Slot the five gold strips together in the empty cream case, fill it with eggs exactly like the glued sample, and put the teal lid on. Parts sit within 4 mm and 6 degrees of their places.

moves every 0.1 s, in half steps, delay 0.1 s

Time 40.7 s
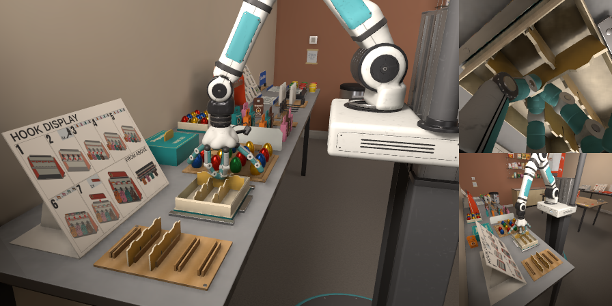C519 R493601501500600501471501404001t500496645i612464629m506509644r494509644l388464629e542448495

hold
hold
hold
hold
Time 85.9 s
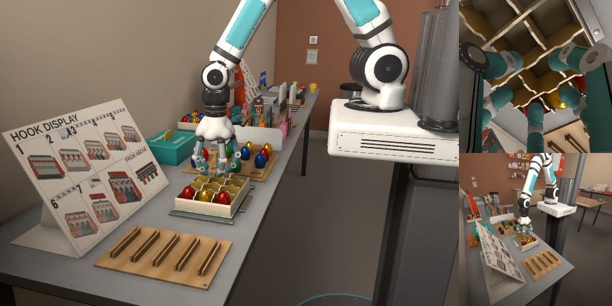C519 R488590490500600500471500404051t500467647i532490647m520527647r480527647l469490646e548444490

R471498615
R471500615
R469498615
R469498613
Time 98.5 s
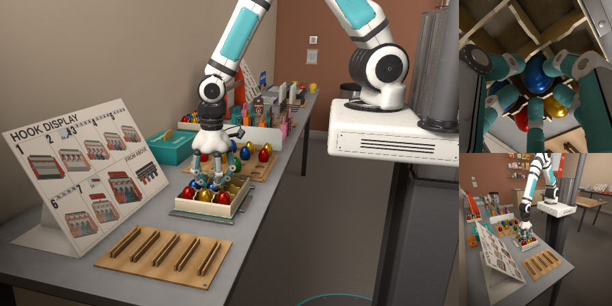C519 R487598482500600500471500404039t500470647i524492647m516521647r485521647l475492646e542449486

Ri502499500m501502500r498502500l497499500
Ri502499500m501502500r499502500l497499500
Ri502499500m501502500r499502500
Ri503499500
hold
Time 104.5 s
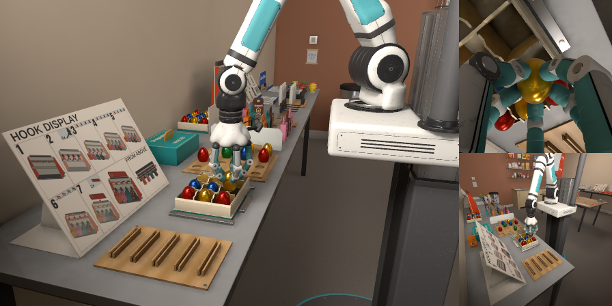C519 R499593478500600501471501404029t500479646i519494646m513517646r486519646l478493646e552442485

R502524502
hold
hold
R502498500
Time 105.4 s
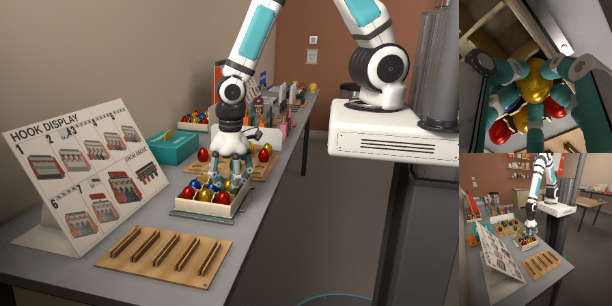C519 R499598478500600500471500404032t500476646i521493647m514519646r485520646l476492646e547445484

Rt500495501i502500500m502502500l498499500
Rt500495501i502500500r498502500l497499500
Ri502499500m502502500r498503500l497499500
Ri502499500m502502500
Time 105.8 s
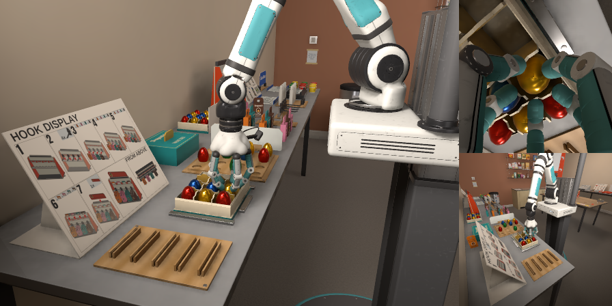C519 R499598478500600500471500404040t500471646i523493646m515521646r483523646l473491646e547445484

Rt500499500i502499499m502503500
Ri502499499m502503500l499500500
Ri503499500
Ri504499501
Ri504499501
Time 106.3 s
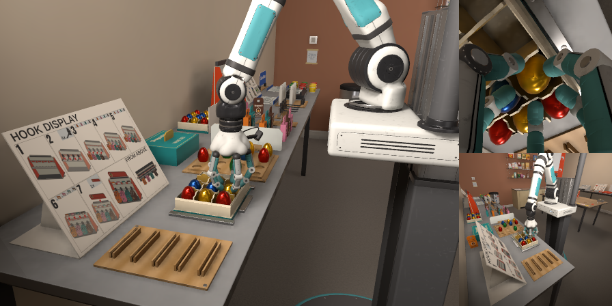C519 R499598478500600500471500404045t500470647i525492646m518524646r482525646l471491646e547445484

hold
hold
R502498502
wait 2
R502482504t500498500i502499500m501502500r499502500l498499500
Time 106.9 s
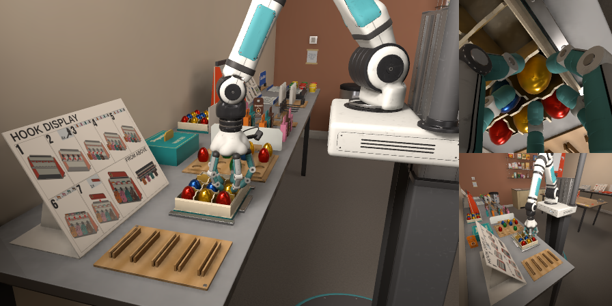C519 R499597478500600500471500404045t500470647i529491647m518525646r482525646l471491646e547445485

R504466512t500497500i503499500r498502500l497499500
R511464536
R516472567m501501500
R519482595
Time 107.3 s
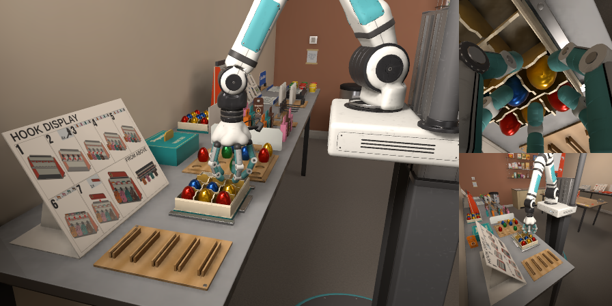C519 R500592482500600500471500404049t500467647i531490647m519526646r481526646l469490646e552442487

R523492611
R524496619
R526498623
R526500625
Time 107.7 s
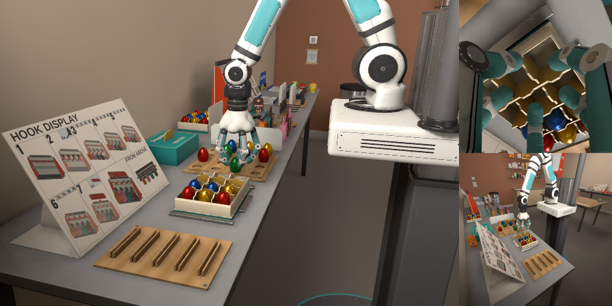C519 R505590508500600499471499404050t500467647i532490647m520527646r480527646l468490646e557440497

R526500625
R526500625
R526498625
R526500625
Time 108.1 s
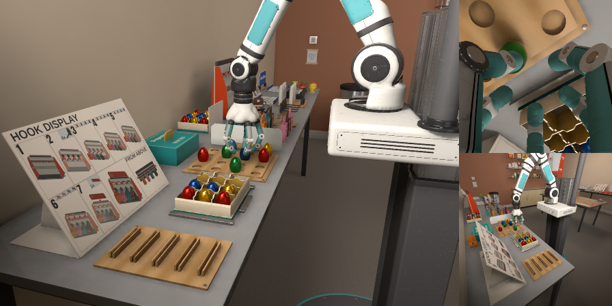C519 R510590536500600499471499404051t500467647i532490647m520527646r480527646l468490646e558441508

R526500625
R524500625
R524500623
R523502613
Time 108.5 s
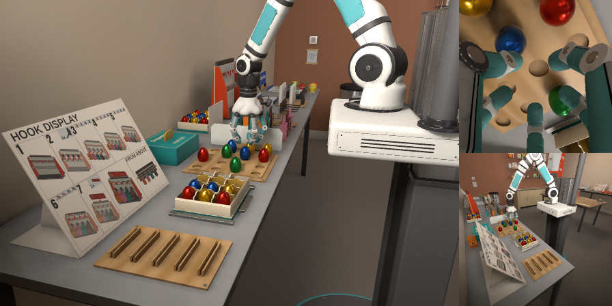C519 R515590563500600499471499404051t500467647i532490647m520527646r480527646l468490646e559445521

R521506599
R516516571
R511520544
R503512520
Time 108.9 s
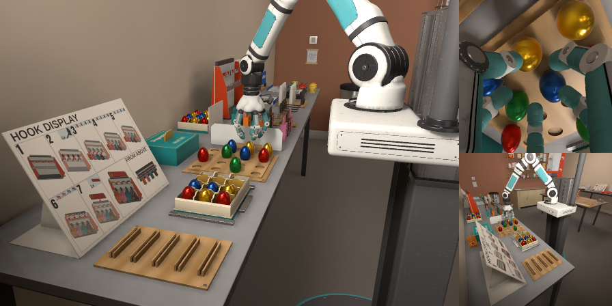C519 R518592581500600499471499404051t500467647i532490647m520527646r480527646l468490646e559450532

hold
R502498498
hold
hold
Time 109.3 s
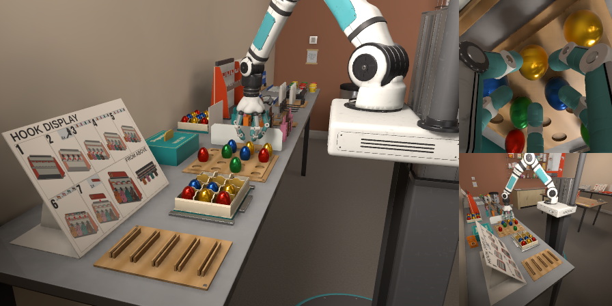C519 R518594584500600500472500404051t500467647i532490647m520527646r480527646l468490646e559452534

hold
R500498496
hold
hold
hold
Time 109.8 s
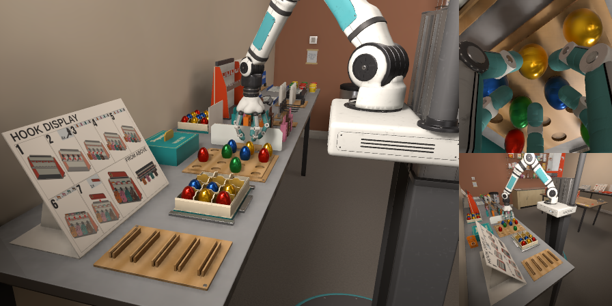C519 R518594583500600500471500404051t500467647i532490647m520527646r480527646l468490646e558452534

R500518502t500503500i497501500m498498500r502498500l503501500
R500536506t500505500i495502500m497496500r503497500l504501500
R500540504t500505500l504501500
R500534502t500505500i495502500m497496500r503497500l504502500
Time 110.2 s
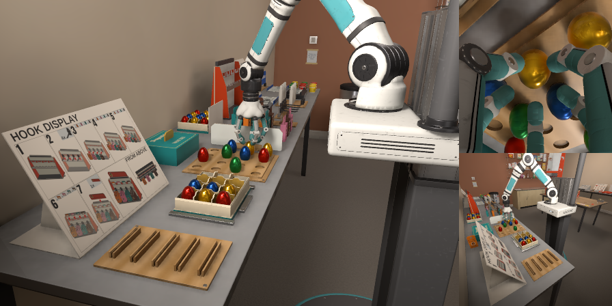C519 R518599584500600500471500404045t500470647i529491647m518525647r482525646l471490646e557454536

R502518500t500505500i495501500m497496500r502496500l504502500
R502504498t500505500i495501500m497496500r502496500l504502500
R502498498t500505500i495502500m497496500r502496500l505501500
Rt500505500i495502500m497496500r503497500l505501500
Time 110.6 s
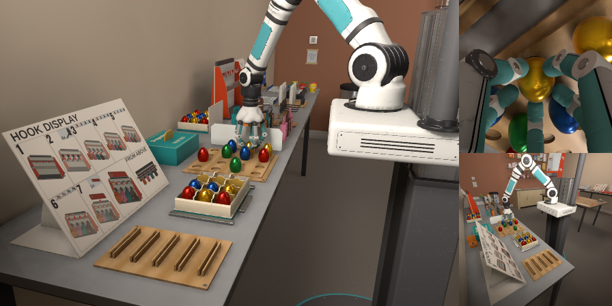C519 R518603584500600500471500404035t500475647i524492647m515521647r484521646l475492647e555457538

R502496498t500500499i495502500m500499500r503497500l505501500
R502482498t500501499i498500499m499498499r501500499l501500499
R500464498t500505498i494502497m496494497r503496498l505502498
R498444494t500508497i490503494m493491495r506492495l509503495
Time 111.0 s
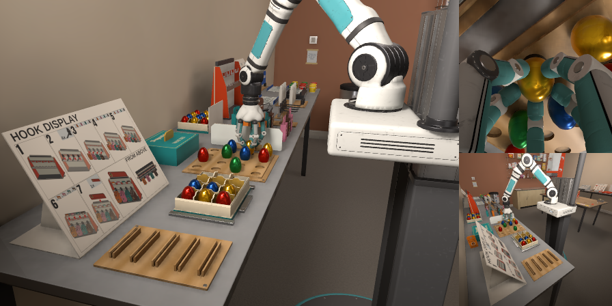C519 R518600584500600500471500404032t500477646i522493648m514520647r485520647l478493647e556456538

R492432484t500510496i487505493m491489493r508489494l512504494
R481432453l512503494
R468442425
R457464405t500507496i491503495m494491495r506492495l510502495
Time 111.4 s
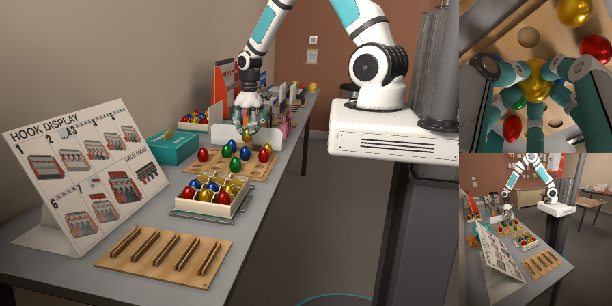C519 R515587577500600500471500404029t500479646i520494646m513518646r486519646l479493646e560448529

R451486394t500508497i490503495m493490495r507491495l511503495
R451498390t500508496i489504494m493490494l511503494
R451500390
R451500390
